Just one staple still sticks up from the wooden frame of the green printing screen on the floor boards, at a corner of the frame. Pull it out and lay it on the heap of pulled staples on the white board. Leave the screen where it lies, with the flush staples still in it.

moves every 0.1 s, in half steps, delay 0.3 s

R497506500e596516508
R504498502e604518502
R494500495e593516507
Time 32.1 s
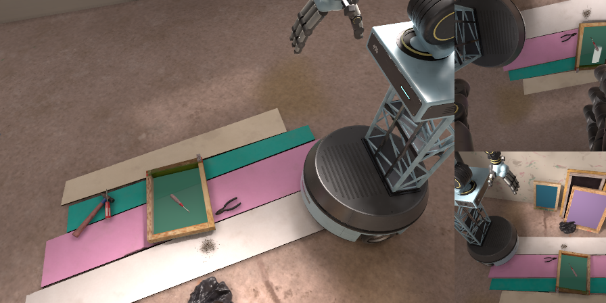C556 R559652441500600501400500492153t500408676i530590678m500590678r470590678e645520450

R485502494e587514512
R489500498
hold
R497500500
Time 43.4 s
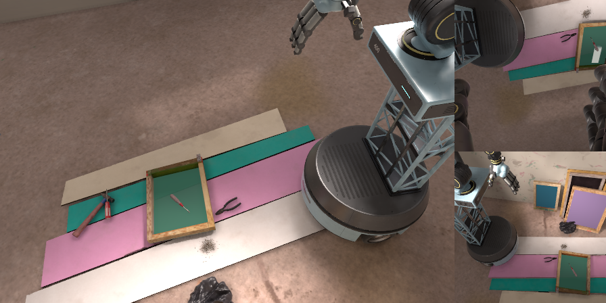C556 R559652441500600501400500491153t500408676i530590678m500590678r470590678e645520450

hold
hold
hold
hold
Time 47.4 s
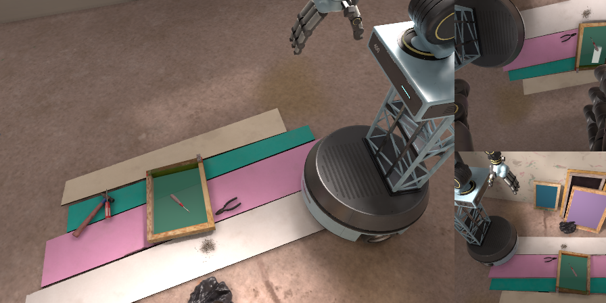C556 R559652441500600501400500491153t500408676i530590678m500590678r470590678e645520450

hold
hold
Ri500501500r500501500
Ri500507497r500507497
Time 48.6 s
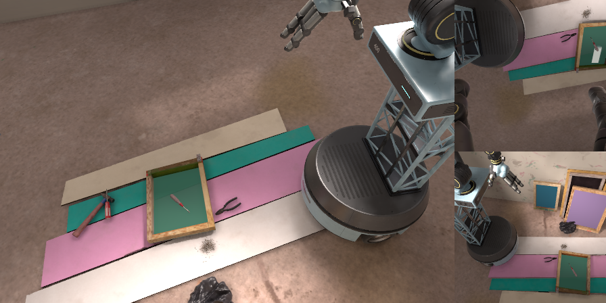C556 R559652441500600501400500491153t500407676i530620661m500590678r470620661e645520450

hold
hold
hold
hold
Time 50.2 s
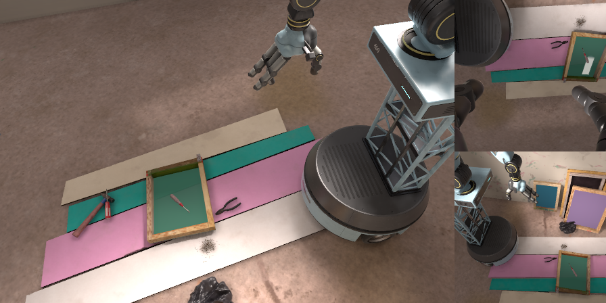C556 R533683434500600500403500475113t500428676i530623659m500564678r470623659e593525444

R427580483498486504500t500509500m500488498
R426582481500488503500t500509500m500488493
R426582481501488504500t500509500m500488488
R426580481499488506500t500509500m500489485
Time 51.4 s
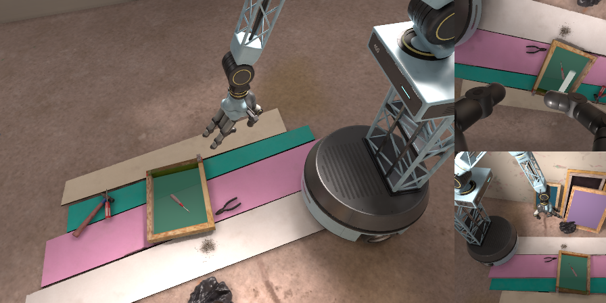C556 R489734423497600498413496451043t500460665i530623659m500526660r470623659e534566437

R427582483498488504500t500507500
R427582483500488503500t500506501
R426584481500488503500t500506501
R426584481498488504500
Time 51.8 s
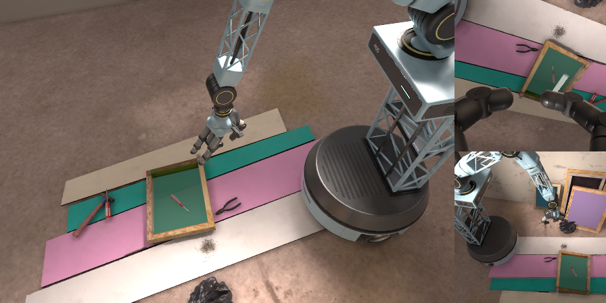C556 R474751419496600497418495443029t500470657i530623659m500522660r470623659e522585436

R426584481498486504500t500501499i500501499m500497499r500501499
R426582481498486504500t500499500i500502498m500500501r500502498
R424584479500488503500t500500499m500499500
R426584481500488503500t500501500i500503497m500501500r500503497
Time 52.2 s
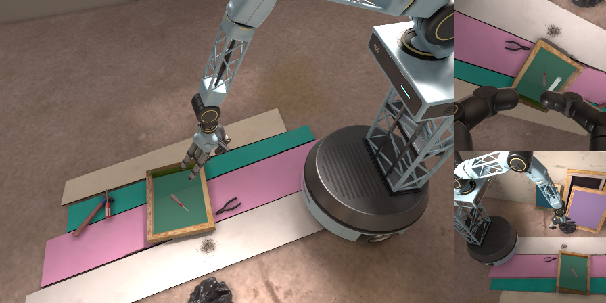C556 R460767416496600496423494436023t500475658i530623659m500521660r470623659e513605436

R434572482498490504500t500502500m500501500
R448556487498492504500
R466534491
R482518496500498503500
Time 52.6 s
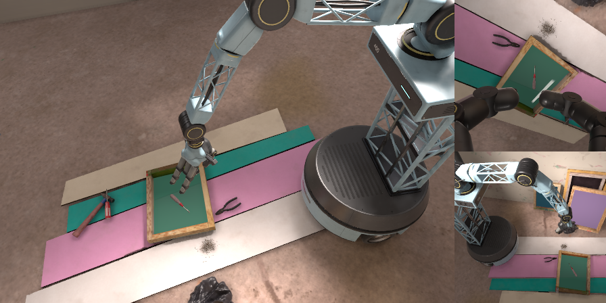C556 R446783412496600495429494430023t500475657i530622659m500521660r470622659e507627436

hold
R494502499
hold
hold
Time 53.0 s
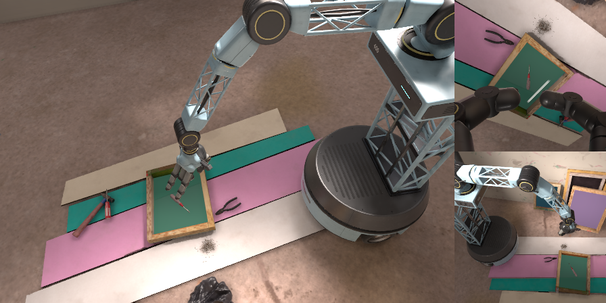C556 R442787411495600494431492429022t500476658i530622659m500522660r470622659e507633436

R493506498
R490508497
R490508497
hold
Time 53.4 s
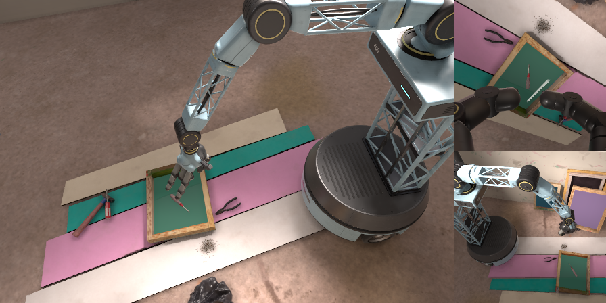C556 R442787411494600494431492429022t500476658i530622659m500522660r470622659e507632436

hold
R494506499
hold
hold
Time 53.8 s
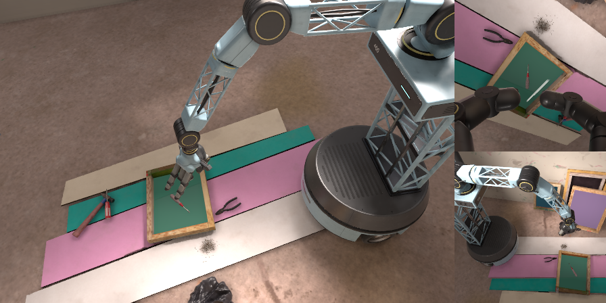C556 R442788411494600494430492429022t500476658i530622659m500522660r470622659e507633436

hold
hold
hold
hold
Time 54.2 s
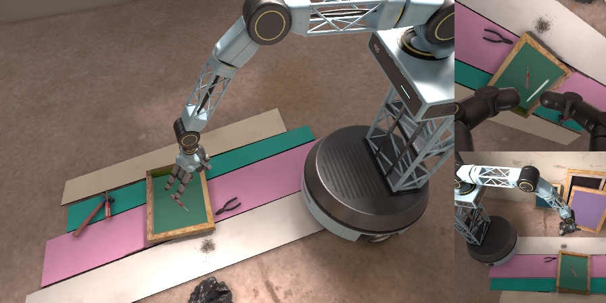C556 R442788411494600494430492429022t500476658i530622659m500522660r470622659e507633436

hold
hold
hold
hold
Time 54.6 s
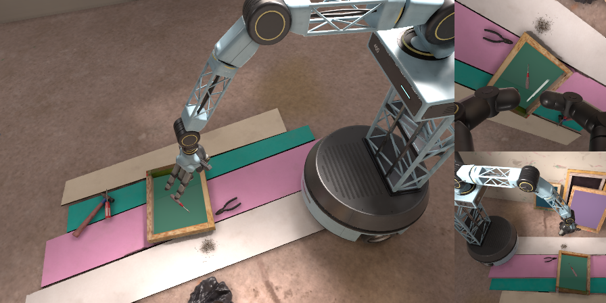C556 R442788411494600494430492429022t500476658i530622659m500522660r470622659e507633436

hold
hold
hold
hold
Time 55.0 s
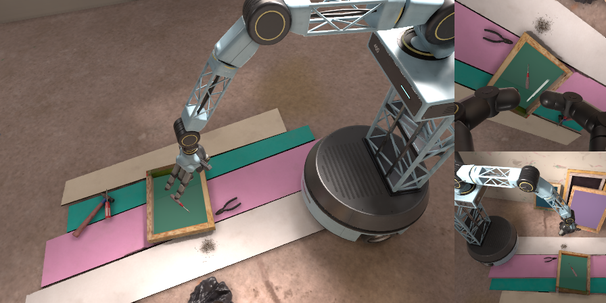C556 R442788411494600494430492429022t500476658i530622659m500522660r470622659e507633436

hold
hold
hold
hold
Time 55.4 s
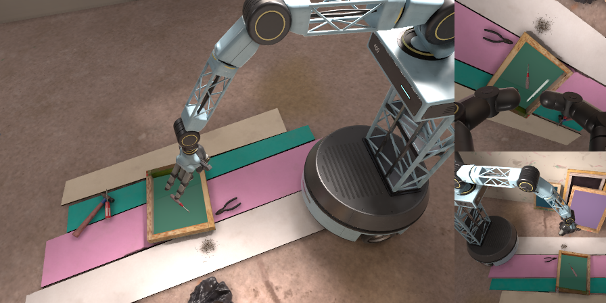C556 R442788411494600494430492429022t500476658i530622659m500522660r470622659e507633436

hold
R494510499
R494516499e509442496
R496522498e509450496
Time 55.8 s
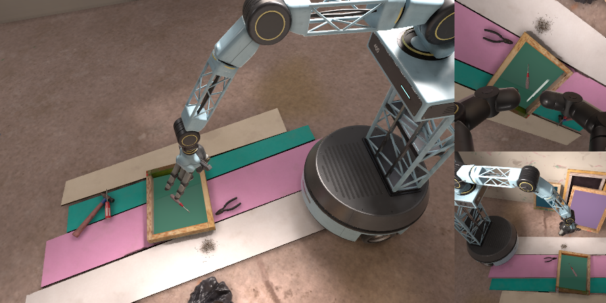C556 R442788411494600494430492429022t500476658i530622659m500522660r470622659e507633436

R495528496e509456498
R493534498e510462500
R494540499e509468498
R496550498e508476501
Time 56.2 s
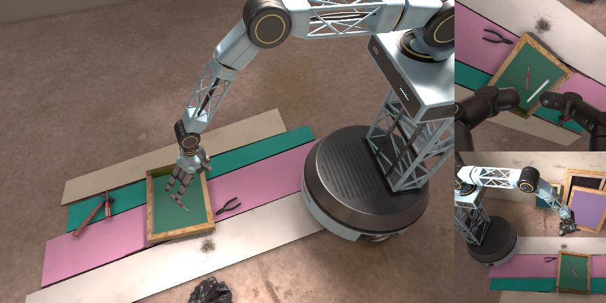C556 R442791411494600494430492429022t500476658i530622659m500522660r470622659e507636436

R493552498e507480500
R494558499r500504496e507486500
R494556499e507482500
R496546498e507474500
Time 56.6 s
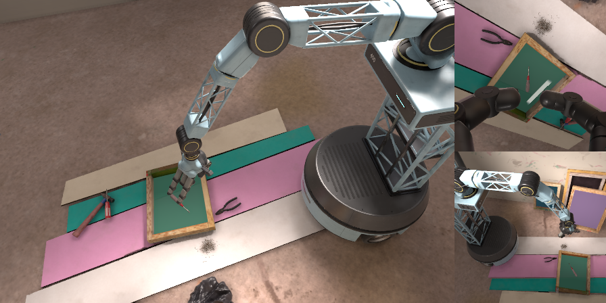C556 R442800411494600494430492429022t500476658i530622659m500522660r470622659e507645436

R494540499e507470500
R494544499e509472498
R494548499e508478501
R496548498e508478501
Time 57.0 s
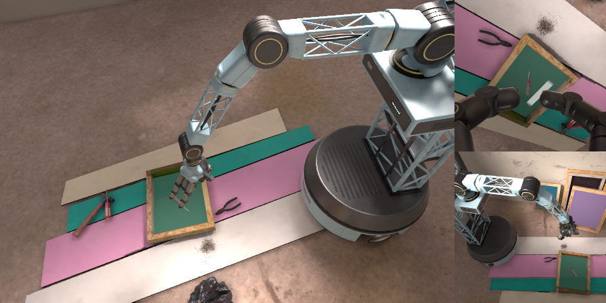C556 R442809411494600494430492429022t500476658i530622659m500522660r470622659e507654436

R496548498e508478501
R496550498e507480500
R494548499e507478500
R496542501e508474501
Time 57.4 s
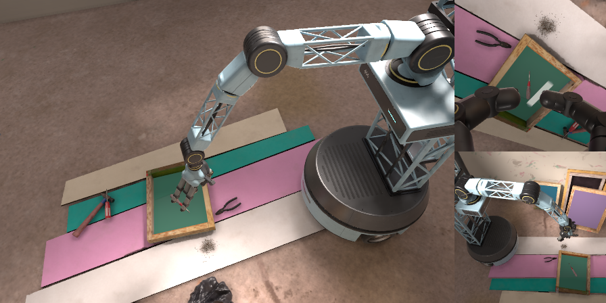C556 R442818411494600494430492429022t500476658i530622659m500522660r470622659e507663436

R497544500e508476501
R496550498e507482500
R496550498e507482500
R494550499e507482500
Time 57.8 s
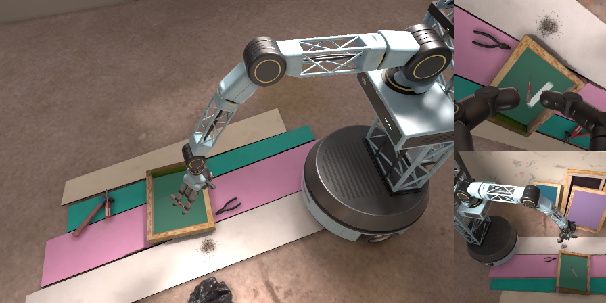C556 R442827411494600494430492429022t500476658i530622659m500522660r470622659e507672436

R494548499e507482500
R496548498e508482501
R497550500e508482501
R497552500e507484500
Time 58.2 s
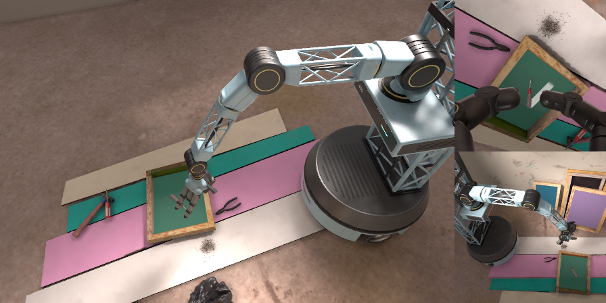C556 R442837411494600494430492429022t500476658i530622659m500522660r470622659e507681436

R494550499e507484500
R494546499e508482501
R496548498e508482501
R497550500e507484500
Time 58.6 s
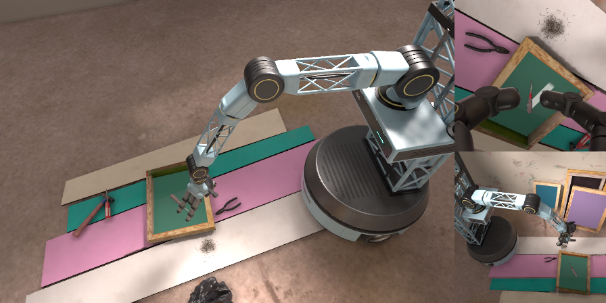C556 R442846411494600494430492429022t500476658i530622659m500522660r470622659e507690436

R497552500e507486500
R497550500e506486501
R496548498e507484502
R494544499e507482500
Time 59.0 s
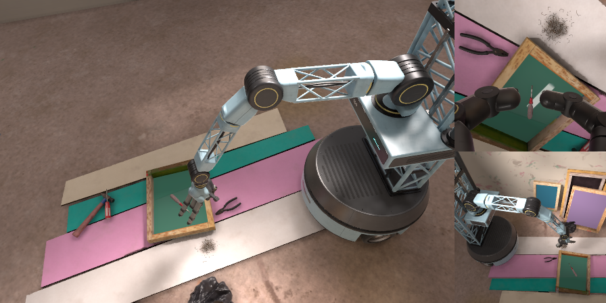C556 R442855411494600494431492429022t500476658i530622659m500522660r470622659e507700436

R497548500e507484500
R497548500e507484500
R497548500e507486500
R497550500e507488500
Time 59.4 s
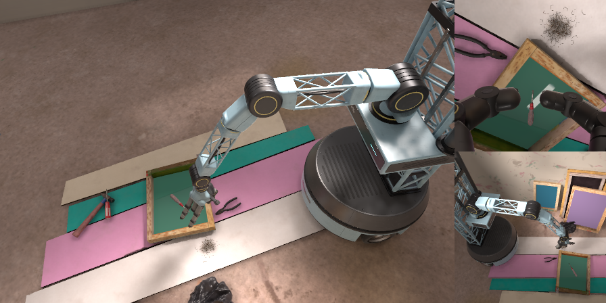C556 R442865411494600494431492429022t500476658i530622659m500522660r470622659e507709436

R496554498e506492501
R496548498e507486502
R497546500e507484500
R497546500e507484500
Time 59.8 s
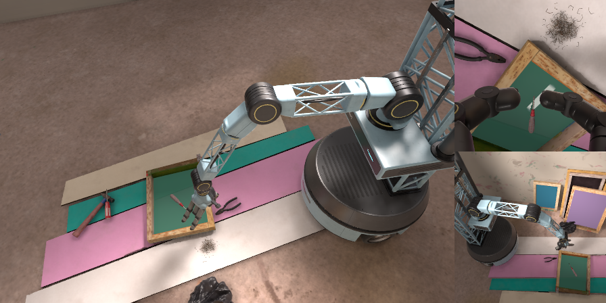C556 R442874411494600494431492429022t500476658i530622659m500522660r470622659e507718436

R497546500e507484500
R497538500e508478501
R497532500e508472501
R497524500e508464501
